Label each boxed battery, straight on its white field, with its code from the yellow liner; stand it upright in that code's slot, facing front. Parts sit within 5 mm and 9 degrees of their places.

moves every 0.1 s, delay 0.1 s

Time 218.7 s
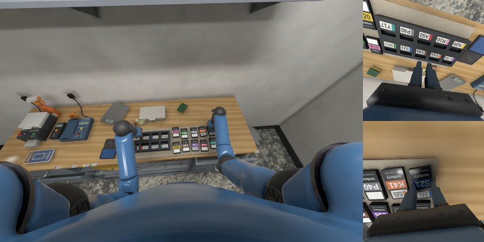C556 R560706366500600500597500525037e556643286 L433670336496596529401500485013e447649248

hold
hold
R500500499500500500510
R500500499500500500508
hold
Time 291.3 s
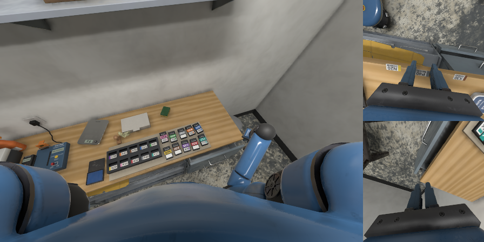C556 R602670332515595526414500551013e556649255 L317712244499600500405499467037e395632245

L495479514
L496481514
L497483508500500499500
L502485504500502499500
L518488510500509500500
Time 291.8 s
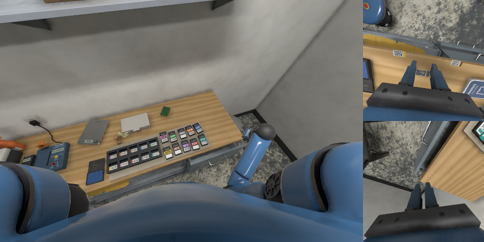C556 R602670332515595526414500551013e556649255 L315701249500600500405500468037e394632247

L536493519500517500500
L549497525500522500500
L556499529500526500500
L559501531500527499500
L559502531500527499500
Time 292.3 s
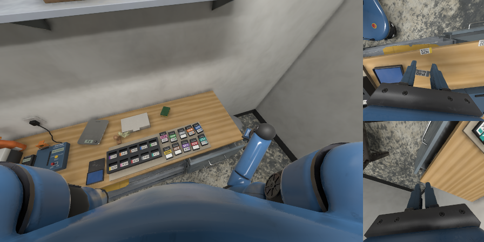C556 R602670332515595526414500551013e556649255 L335698260499600500400499500037e414643250

L558502530500527499500
L558501530500528499500
L559501530500528499500
L559501531501527500500
L559501531501527500500
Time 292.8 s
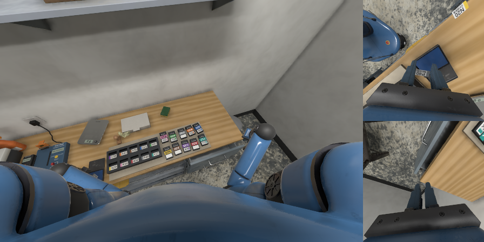C556 R602670332515595526414500551013e556649255 L370699279499600499416500554037e441649248

L558501530500527499500
L558501530500527499500
L558501530501528499500
L558501531501528499500
L558501531500527499500
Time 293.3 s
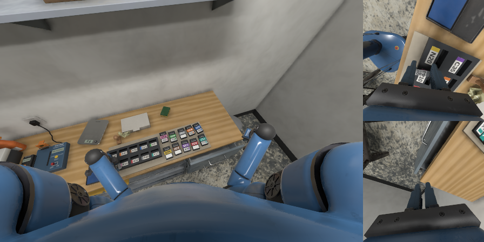C556 R602670332515595526414500551013e556649255 L401699296499600500453500589037e455649238

L558501531500527499500
L558501531501527499500
L558501531501527499500
L558501531500528499500
L558501531500528499500
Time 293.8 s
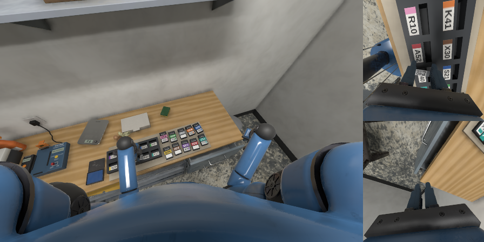C556 R602670332515595526414500551013e556649255 L430699312499600500498500600037e450649235

L559501531500527499500
L559501531500527499500
L558500531500527499500
L559500531500527499500
L559500531500527499500
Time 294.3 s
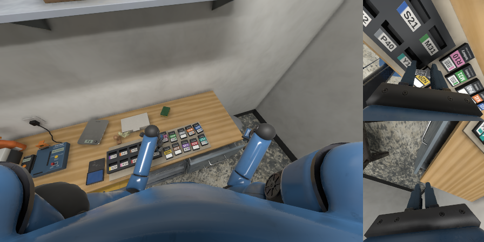C556 R602670332515595526414500551013e556649255 L464699330499600499552501585037e448649251

L558500531500528499500
L558500531500528499500
L557500530501526499500
L553500528501524499500
L539500521500518499500
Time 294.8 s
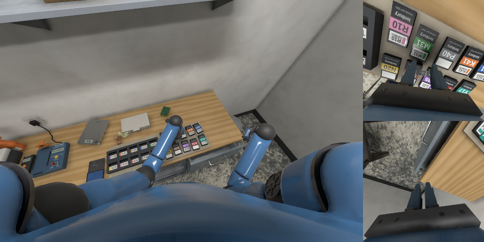C556 R602670332515595526414500551013e556649255 L495699347499600500587501549037e460644273

L525500513500512499500
L512500506
hold
hold
L500500500500501500500
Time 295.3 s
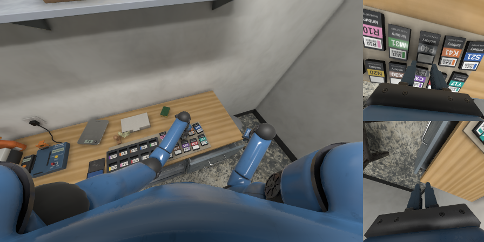C556 R602670332515595526414500551013e556649255 L505699352500600500593500536037e467640282

hold
hold
L499502504
L498505509500499500500
L496510514
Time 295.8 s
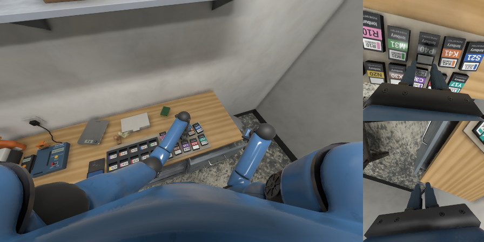C556 R602670332515595526414500551013e556649255 L504700353500600500594500535037e467639282

L495513517
L497512513
L499509505501500500500
L500505500
L500502499
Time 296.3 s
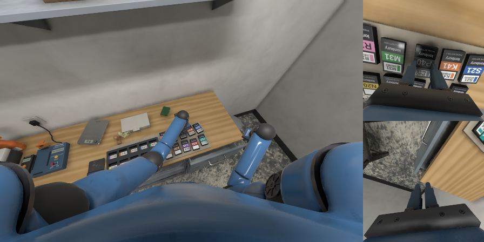C556 R602671332515595526414500551013e556649254 L503706359500600500593500536037e468636288

hold
hold
hold
L500500500500500500510
L500500500500500500508
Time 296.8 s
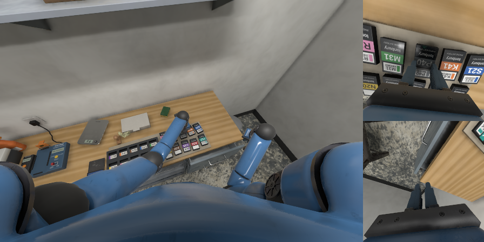C556 R602670332515595526414500551013e556649255 L503707359500600500593500536037e468636288

hold
hold
hold
hold
hold
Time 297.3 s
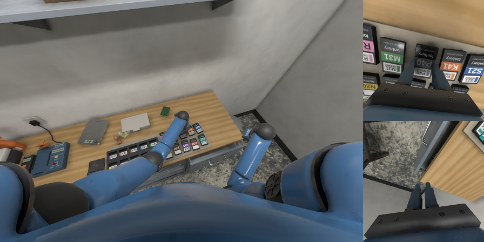C556 R602670332515595526414500551013e556649255 L503707359500600500593500536045e468636288

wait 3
L500498500
L500496499500500500468
L502496495
L503498491
L503499490
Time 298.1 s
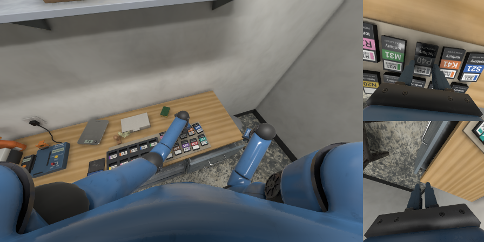C556 R602670332515595526414500551013e556649255 L503705358500600500593500536045e468637287

L503499492
hold
hold
hold
L500502500
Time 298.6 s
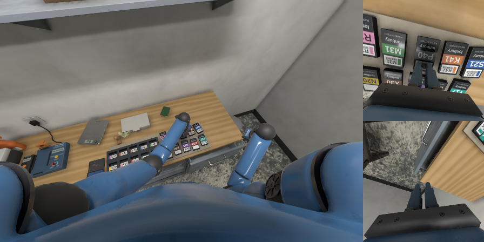C556 R602670332515595526414500551013e556649255 L504705355500600500593500536013e468638284

L500503500
L500504500
L500504500
L500504500
L500504499
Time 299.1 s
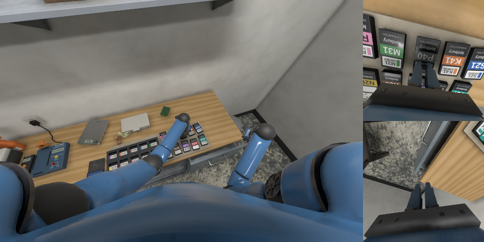C556 R602670332515595526414500551013e556649255 L504707355500600500593500536013e468638285

hold
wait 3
L500501499
L500498499
L500493500
L500487500
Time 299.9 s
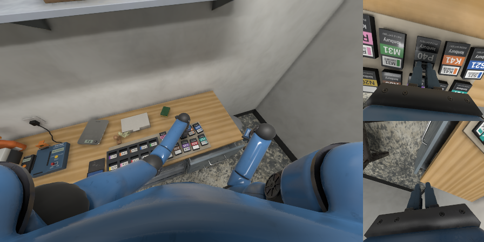C556 R602670332515595526414500551013e556649255 L504707355500600500593500536013e468638285

L500483500
L500483499
L500489500
hold
hold
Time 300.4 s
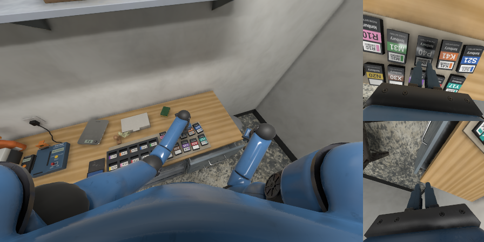C556 R602670332515595526414500551013e556649255 L504699355500600500593500536013e468638284

hold
L492499496500496500534
L483499490500491500500
L469500482500484500500
L457500476500478500500
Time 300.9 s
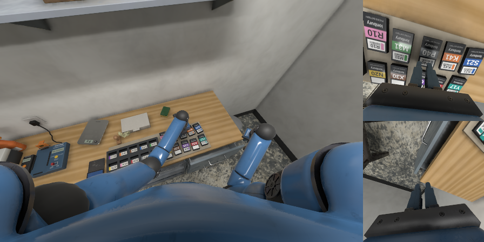C556 R602671332515595526414500551013e556649255 L501699353500600500591500542013e465640281

L449500472500474500500
L446500470500473500500
L446500470500472500500
L446500470499472500500
L446500470499472501500
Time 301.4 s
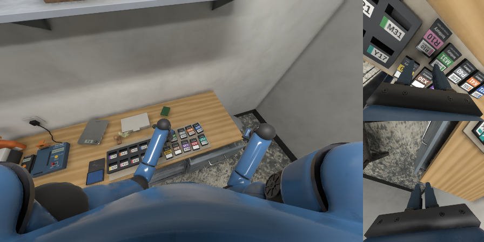C556 R602670332515595526414500551013e557649255 L477699340500600501565499576047e452648261

L446501470500472501500
L446501470500472501500
L446500470500472501500
L445500470499472500500
L445500471499472500500
